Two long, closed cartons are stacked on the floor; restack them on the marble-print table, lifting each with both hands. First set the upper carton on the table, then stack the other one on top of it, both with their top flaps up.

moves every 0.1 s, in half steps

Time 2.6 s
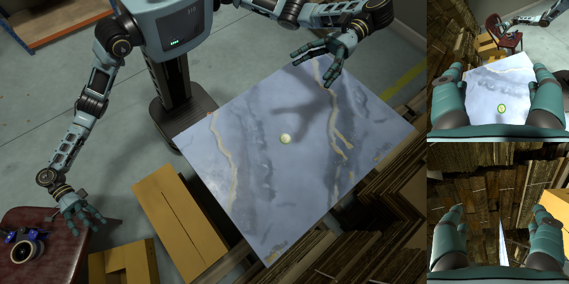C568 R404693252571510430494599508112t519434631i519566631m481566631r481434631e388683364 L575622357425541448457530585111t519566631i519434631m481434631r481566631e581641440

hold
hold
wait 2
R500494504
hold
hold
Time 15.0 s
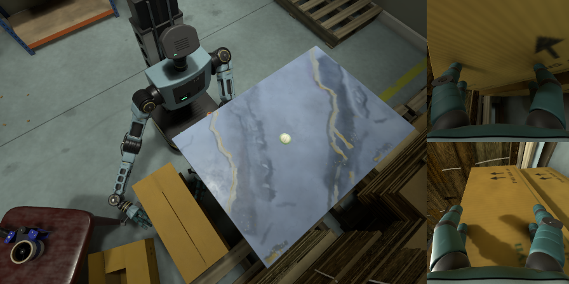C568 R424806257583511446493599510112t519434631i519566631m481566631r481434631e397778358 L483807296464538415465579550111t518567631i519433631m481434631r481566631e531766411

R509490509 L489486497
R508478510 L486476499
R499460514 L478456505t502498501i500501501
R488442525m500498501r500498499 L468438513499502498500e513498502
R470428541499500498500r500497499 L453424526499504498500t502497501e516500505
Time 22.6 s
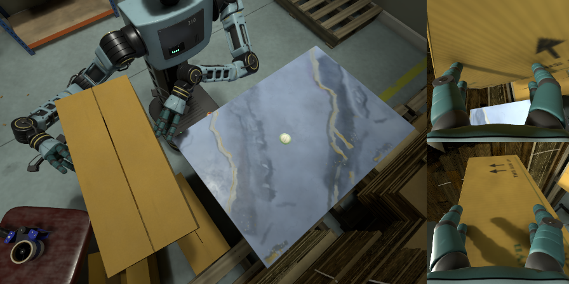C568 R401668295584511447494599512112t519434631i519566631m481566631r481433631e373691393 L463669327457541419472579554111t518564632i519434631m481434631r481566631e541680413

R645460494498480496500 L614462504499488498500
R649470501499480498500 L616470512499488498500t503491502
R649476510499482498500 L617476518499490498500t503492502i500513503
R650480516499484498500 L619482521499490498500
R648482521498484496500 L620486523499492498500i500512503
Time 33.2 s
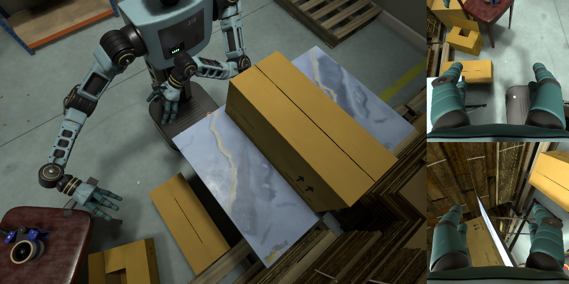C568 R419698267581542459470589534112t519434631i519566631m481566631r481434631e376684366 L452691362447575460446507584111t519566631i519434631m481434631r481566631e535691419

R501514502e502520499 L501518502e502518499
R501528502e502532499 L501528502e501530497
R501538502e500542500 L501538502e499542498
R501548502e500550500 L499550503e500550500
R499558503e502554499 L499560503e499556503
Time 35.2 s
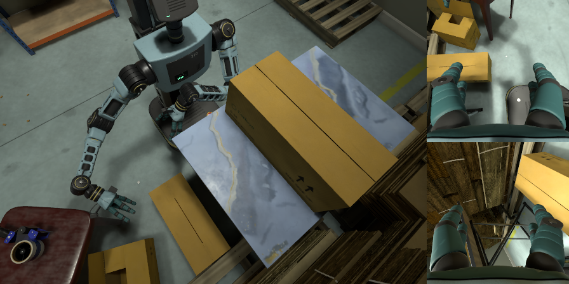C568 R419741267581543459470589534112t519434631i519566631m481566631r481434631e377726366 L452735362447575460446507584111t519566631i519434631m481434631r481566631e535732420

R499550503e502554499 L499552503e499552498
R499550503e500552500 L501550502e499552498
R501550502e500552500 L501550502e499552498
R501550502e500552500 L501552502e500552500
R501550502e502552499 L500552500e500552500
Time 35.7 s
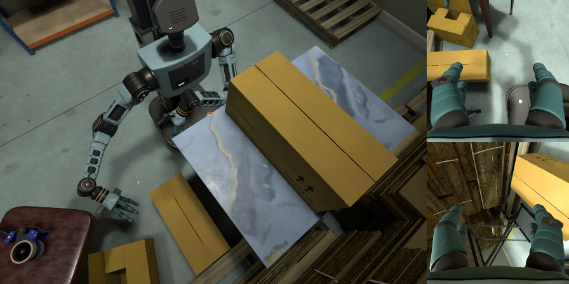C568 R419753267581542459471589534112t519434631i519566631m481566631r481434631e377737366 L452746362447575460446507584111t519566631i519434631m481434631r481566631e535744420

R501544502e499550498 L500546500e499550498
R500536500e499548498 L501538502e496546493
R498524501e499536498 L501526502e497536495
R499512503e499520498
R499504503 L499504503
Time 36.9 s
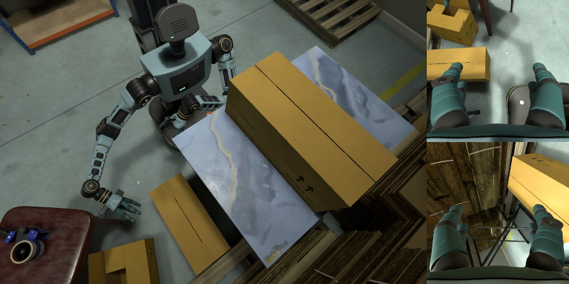C568 R419760267581542459471589534112t519434631i519566631m481566631r481434631e377746366 L452754362447575460446507584111t519566631i519434631m481434631r481566631e535753419

R501526502e500530500 L500528500e499528498
R501538502e500540500 L500538500e499540498
R501548502e500550500 L500550500e500548500
R500558500e502554499 L501558502e502556504
R500560500e503556501 L501562502e502558504
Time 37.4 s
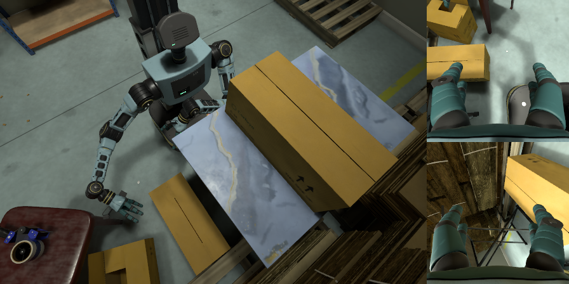C568 R419770267581543459470589534112t519434631i519566631m481566631r481434631e377755366 L452764362447575460446507584111t519566631i519434631m481434631r481566631e535762419

R501560502e503556501 L499560503e500558504
R501554502e501554502 L499556503e501554502
R499552503e500554500 L501554502e500552500
R499552503e500554500 L501552502e500552500
R501548502e500552500 L501550502e499552498
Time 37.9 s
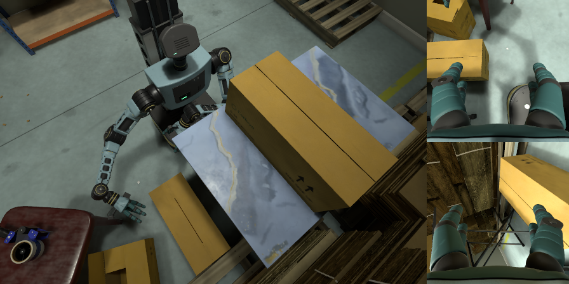C568 R419781268581542459471589534112t519434631i519566631m481566631r481434631e377767366 L452775362447575460446507584111t519566631i519434631m481434631r481566631e535773420

R501550502e500552500 L500550500e499552498
R500550500e502554499 L500552500e500552500
R500550500e502552499 L500552500e500552500
R500548500e500552500 L499550503e500552500
R501548502e500552500 L499550503e500552500
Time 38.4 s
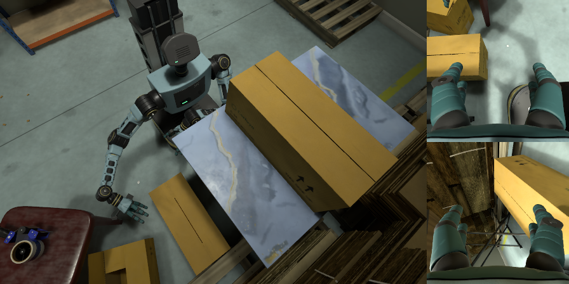C568 R419792267581542459471589534112t519434631i519566631m481566631r481434631e377778366 L452786362447575460446507584111t519566631i519434631m481434631r481566631e535785420

R501550502e500552500 L501552502e500552500
R501548502e500552500 L501550502e500552500
R499550503e500552500 L501550502e500552500
R499548503e500552500 L500548500e499552498
R500550500e500552500 L500550500e499552498
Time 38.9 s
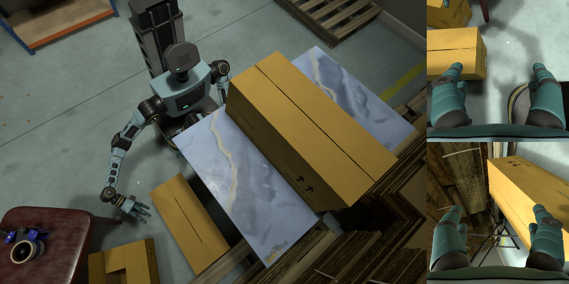C568 R419805268581542459471589534112t519434631i519566631m481566631r481434631e377789366 L452798362447575460446507584111t519566631i519434631m481434631r481566631e535796420

R500550500e500554500 L500552500e500552500
R500552500e502554499 L501554502e500554500
R501552502e500554500 L501554502e500554500
R501552502e500554500 L499552503e500554500
R501546502e500552500 L498546501e499552498
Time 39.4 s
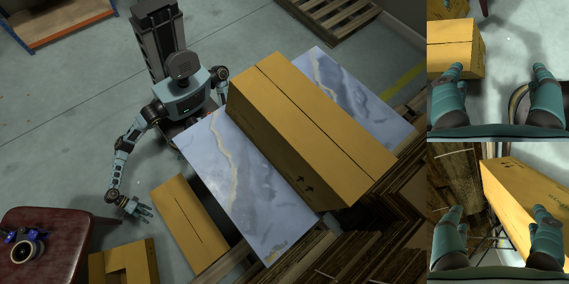C568 R419816268581543459470589534112t519434631i519566631m481566631r481434631e377801366 L452810362447575460446507584111t519566631i519434631m481434631r481566631e535808420

R500538500e499548498 L500538500e497548495
R500526500e499538498 L500528500e497536495
hold
R499504503
hold
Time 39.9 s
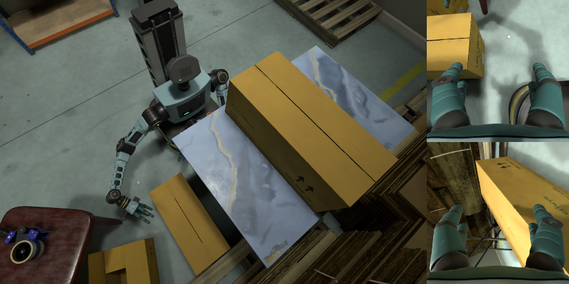C568 R419821268581542459471589534112t519434631i519566631m481566631r481434631e377808366 L452814362447575460446507584111t519566631i519434631m481434631r481566631e535814419

hold
R500500500 L501502502
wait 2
R503514496499502498500 L510518485491500496500
R502530492 L522540465481500490500
R503550485496502497500 L537562443471500484500
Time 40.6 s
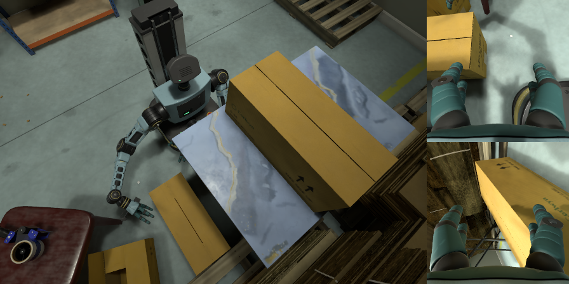C568 R419823267581542458471589534112t519434631i519566631m481566631r481434631e377809366 L453817359449574456446512583111t519566631i519434631m481434631r481566631e536815420

R503560480495502496500 L549576427464502481500
R505568479495504496500 L560582417462502480500
R506568481495504496500 L567582413461502478500
R506566481496504497500 L570580411461500478500e530504522
R506564481496504497500 L575576411462500480500e525502516
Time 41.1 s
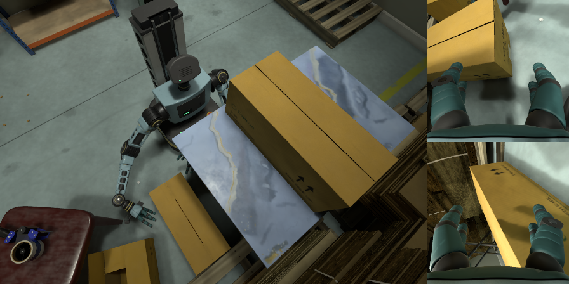C568 R420837262581538456475591532112t519434631i519566631m481566631r481434631e383812363 L466834342459567438451541577111t519566631i519434631m481434631r481566631e543816425

R506564481496504497500 L578574409462500480500e520500512
R507562483496504497500 L580570408464500481500
R506560485496504497500 L582568407464500481500
R506556485496502497500 L584564408465500483500
R506554485496502497500 L583560411468502483500
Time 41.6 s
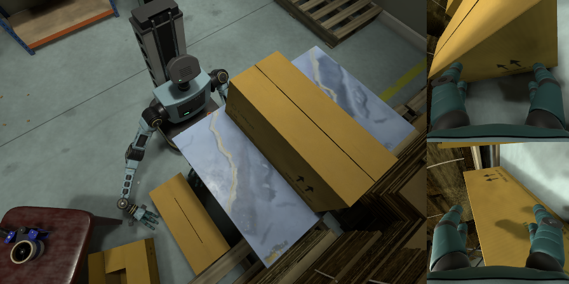C568 R421851258581535453478593530112t519434631i519566631m481566631r481434631e391814358 L483849321467554422459566563111t519566631i519434631m481434631r481566631e545816426

R507550487498502496500 L579556416471500484500
R504540491 L568544429474500487500
R503530494499502498500 L554534445481500490500
R503516496 L534518466487500493500
hold
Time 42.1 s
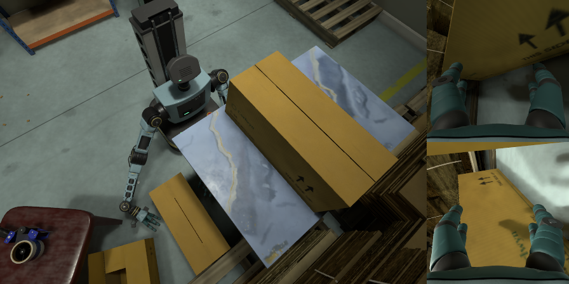C568 R422859256581532452480594529112t519434631i519566631m481566631r481434631e397812351 L496858307471543415465578552111t519566631i519434631m481434631r481566631e541814422

hold
hold
hold
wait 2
R497498499 L499498498
hold
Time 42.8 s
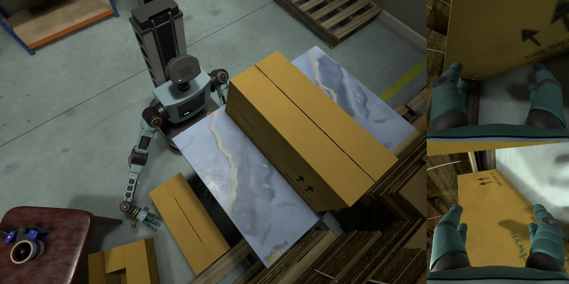C568 R422860256581532452480594529112t519434631i519566631m481566631r481434631e397812350 L497859306471542414466580550111t519566631i519434631m481434631r481566631e540814421

hold
hold
hold
R527496499 L498500480
R551496497497500499500 L497498461501500502500
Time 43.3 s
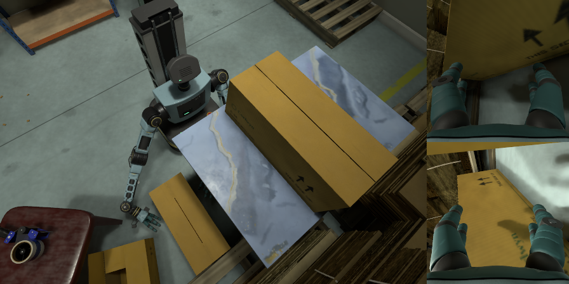C568 R424860256581532452480594529112t519434631i519566631m481566631r481434631e397812350 L496859304471542414466579550111t519566631i519434631m481434631r481566631e540814420

R561498503 L487498452
R552498512 L480496459
R539498517 L471496468
R530498518500502500500 L470496475
R518498513 L478496485
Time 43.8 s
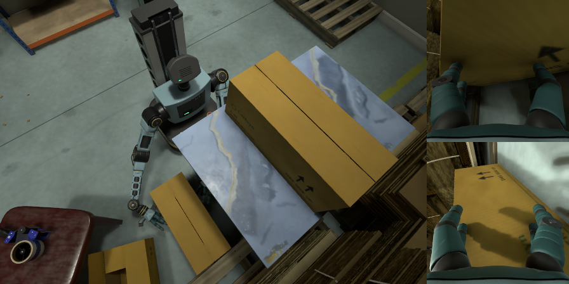C568 R433860258581532450480594529112t519434631i519566631m481566631r481434631e398818357 L492859296471543414465579551111t518567631i519433630m481434631r481566631e530807411

hold
R508490507 L486488496i500501501
R507482508 L484478500
R502466512m500499501 L479462503
R493452520e477506529 L471448509
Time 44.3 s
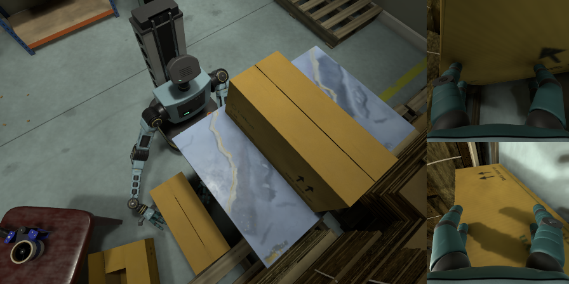C568 R432856259580532450481594529112t519434631i519566631m481568630r481435632e396819359 L492856297471543414465578551111t517567631i519434631m481434631r481566631e531807412

R477438533r500498499 L457434521499504498500t502498501e527506512
R461430549499500498500m500497501 L440424533i500501501e527508515
R443428563r500497499 L427422545497506499500t503498501
R431430574499500498500m500496501 L417424552497508499500
R425436580499500498500 L410430556497510499500t503497501
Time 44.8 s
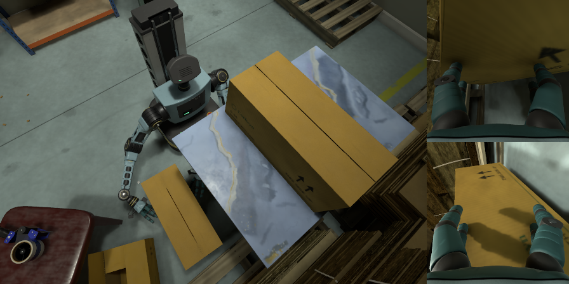C568 R419842269579532448482594530112t519434631i519566631m481568630r481435631e384819372 L480842306469543415467579552111t518567631i519433631m481434631r481566631e538810416

R421442584499500498500 L409436559497510499500i500502500
R420448587499500498500m500496502r500497499 L406444561498510501500t503497501
R418452588499500498500m500496502 L405446564498510501500t503497501e481510503
R419454590499502498500r500497499 L404450566498510501500e477508499
R419456590m500496502 L404450566498508501500t503496501e471508498
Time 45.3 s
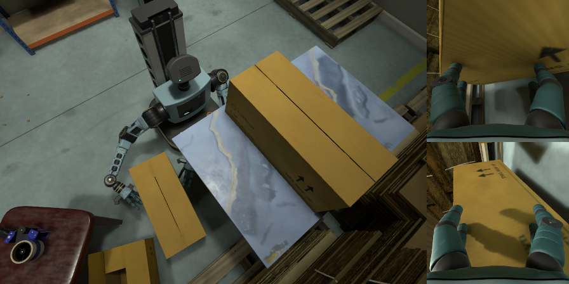C568 R400832287578532446483594531112t519434631i519566631m481567631r481434631e375816390 L463831320464543417470579554111t518567631i519433631m481434631r481566631e537813419

R422456591498500496500 L403452569498508501500
R422458591498500496500m500496502 L402452572498508501500t503495502
R427458588 L409454571
R433460582m500495502 L414456568498504501500i500503502
R448466572r500497498 L425462559e459506495
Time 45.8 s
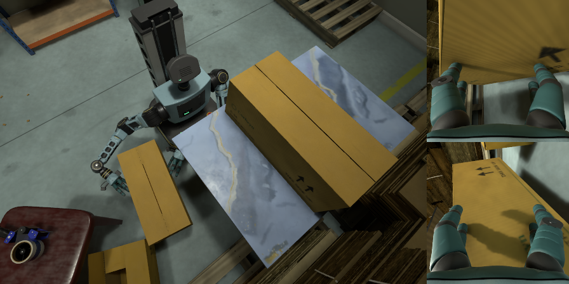C568 R381823305577531445485594532112t519434631i519566631m481567631r481434631e372812403 L445823335460543419473579555111t518567631i519433631m481434631r481566631e531816420

R461472558m500495501 L439468547
R482482537 L457478530t504495502i500504501
Rr500497499 Li500504501
Lt504494502
L487494498
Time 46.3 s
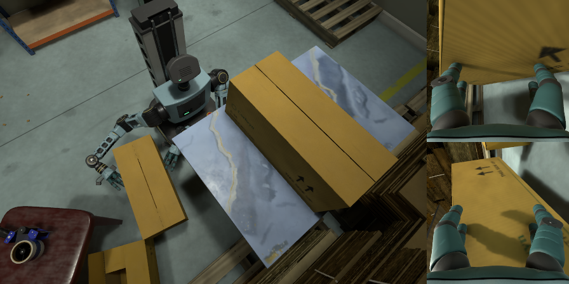C568 R376821311578531445485594532112t519434631i519566631m481566631r481433630e371810407 L440820340460543419473579555111t518567631i519433631m481434631r481566631e527817419

Li500504502
Rr500498500
R514496504m500496502 L491494496t504494502i500505502
R514490504r500499500e508504502 L490488494t504494502e490490494
R514484504e508496502 L490480494i500506502e490482494
R514474504e508484502 L488472495e488472495
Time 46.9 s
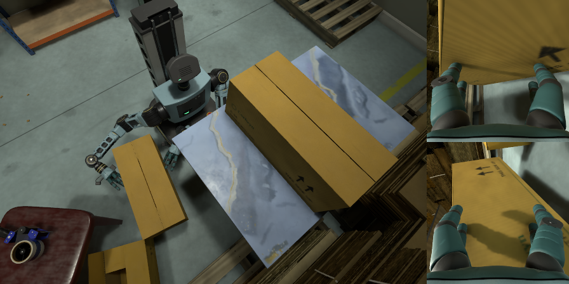C568 R376819311578531445485594532112t519434631i519566631m481566631r481433631e371810407 L440818341460543419473579555111t518567631i519433630m481434631r481566631e527816419

R514466504e506472503 L489464497i500506503e489464497
R514456504r500499499e506464503 L489454497t504493503e487456498
R514450504e506456503 L488446495e486450496
R513442502e504452503 L488438495e486446496
R513434502e502450504 L488430495t504492502i500507502e486442492
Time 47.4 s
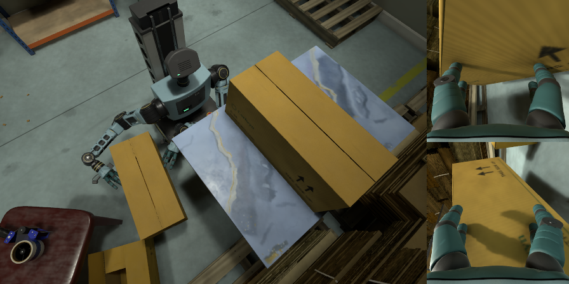C568 R376809311578531445485594532112t519434631i519566631m481566631r481434631e371801407 L440808341460543419473579555111t519567631i519433631m481434631r481566631e528807419

R514438504e504452503 L488434495e487444493
R514440504e505452504 L490438494e488446495
R514446504497498499500e505454504 L490444494e487448498
R514446504e505454504 L489444497t504492503e487448498
R514448504m500495502e506454503 L489446497i500508503e487448498
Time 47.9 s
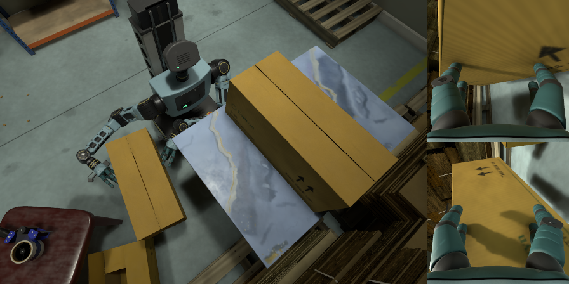C568 R376797311577531445485594532112t519434631i519566631m481566631r481434631e371789407 L440796341460543419474579555111t519567631i519433631m481434631r481566631e527795419

R514448504r500499500e506454503 L489444497e487446498
R514446504e505452502 L490444494t504491503e488446495
R514448504e505454502 L490444494e488446495
R514444504e504454503 L490442494i500509503e488446495
R514446504e504454503 L489444497e486448496
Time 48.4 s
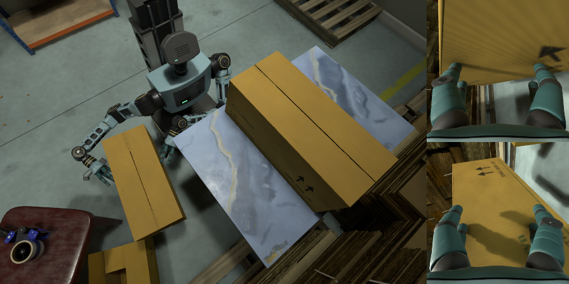C568 R376785311577531445485594532112t519434631i519566631m481566631r481434631e371778407 L440784340460543419474579555111t519567631i519433631m481434631r481566631e528784419

R514448504e504454503 L489444497e487448498
R514450504e505454502 L489446497e487448498
R514450504e506454503 L488446495t503490503e487448498
R512446505e505454502 L490444494e486446496
R512446505e504454503 L491444496i500510504e486446496
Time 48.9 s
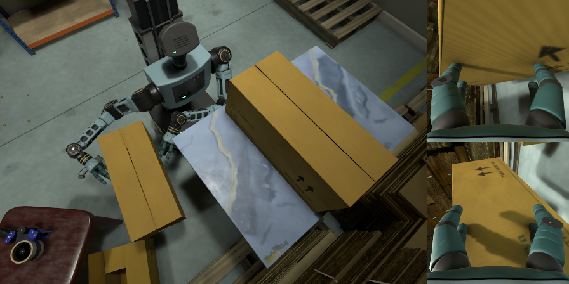C568 R376775311577531445485594532112t519434631i519566631m481566631r481434631e371767407 L440774341460543419474579555111t519567631i519433630m481434631r481566631e527773419

R514446504e504454503 L491444496e486448496
R514448504e504454503 L489446497e487450498
R514450504e505456502 L489446497t503490504i500511504e487450498
R514448504r500500499e505454502 L489444497e486448496
R514448504r500500499e505454502 L491446496e487448498
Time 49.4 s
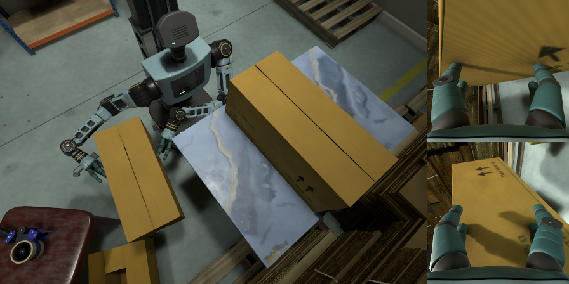C568 R376763311577531445485594532112t519434631i519566631m481566631r481434631e371756407 L440762341460543419474579555111t518567631i519433631m481434631r481566631e527762419

R514446504m500494502r500499500e505452502 L491444496i500511504e489446497
R514446504m500494502r500500501e505452502 L491444496e489446497
R512444505e504452503 L489440497t504489503i500512504e488444495
R512446505e504452503 L489442497e486446496
R514448504e504452503 L489444497e486446496
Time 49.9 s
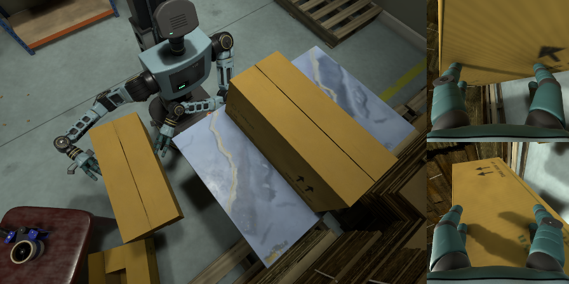C568 R376752311577531445485594532112t519434631i519566631m481566631r481433631e371745407 L440751341460543419474579555111t519566631i519433631m481434631r481566631e527750419

R514448504e505454502 L491446496e487448498
R514446504e505454502 L491444496i500513504e487448498
R515446506r500501500e504454503 L491444496e486446496
R515446506e504452503 L489444497e486446496
R514448504e504452503 L489444497e486446496
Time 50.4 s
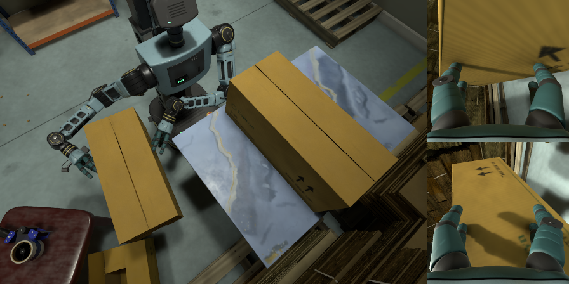C568 R376741311577531445485594532112t519434631i519566631m481566631r481434631e371733407 L440740341460543419474579555111t519567631i519433631m481434631r481566631e528739419

R514452504e505454502 L488448495i500514503e487448498
R514458504e507456501 L490454494e488450500
R512466505e508464502 L491464496i500514504e488458500
R515474506e506476503 L491472496e487470498
L489482497t503488503
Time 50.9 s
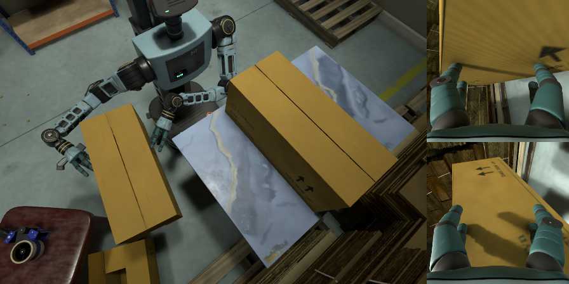C568 R376733311577531445485594532112t519434631i519566631m481566631r481434631e371724407 L440732340460543419474579555111t519567631i519433630m481434631r481566631e528730419

R514492504
Lt503488504
Lt503488504
Li500515505
Rm500493502 Lt503487504
hold
Li500515505
R514492504m500493503e505500502 L489490497e488492495
R514486504e505492502 L489484497e488486495
